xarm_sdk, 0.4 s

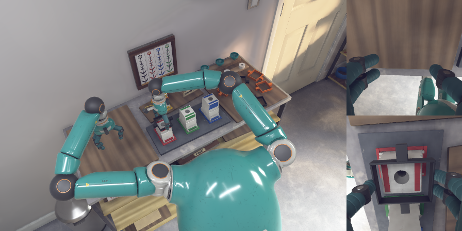R 436 171 129, 1 0 -100, 96 29 1, 76, tips 0 -48 145, 12 46 146, -12 46 146. L 338 416 181, 0 0 -100, 28 -96 0, 70, tips 0 45 145, 12 -43 147, -12 -43 147. Base. Camera -364 192 1117, 64 -6 -77, -19 -98 -8
right.set_servo_cartesian([436.2, 171.5, 129.2, 179.3, 0.1, 106.8])
right.set_gripper_position(515)
right.move_thumb(0.0, -47.8, 145.4)
right.move_index(11.5, 45.8, 146.5)
right.move_middle(-11.5, 45.7, 146.5)
left.set_servo_cartesian([338.4, 416.0, 180.9, -179.9, -0.2, 16.5])
left.set_gripper_position(474)
left.move_thumb(0.0, 44.7, 145.0)
left.move_index(11.5, -42.9, 146.8)
left.move_middle(-11.5, -42.8, 146.5)
base.move(0.0, 0.0, 0.0)

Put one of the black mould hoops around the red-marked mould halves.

right.set_servo_cartesian([433.2, 171.4, 127.1, 180.3, 0.4, 106.3])
right.set_gripper_position(414)
right.move_thumb(0.0, -21.9, 141.5)
right.move_index(11.5, 24.0, 144.6)
right.move_middle(-11.5, 24.0, 144.6)
left.set_servo_cartesian([338.3, 416.0, 181.1, -179.9, -0.2, 16.5])
left.set_gripper_position(478)
left.move_thumb(0.0, 45.6, 145.0)
left.move_middle(-11.5, -43.1, 146.6)
base.move(0.0, 0.1, 0.0)
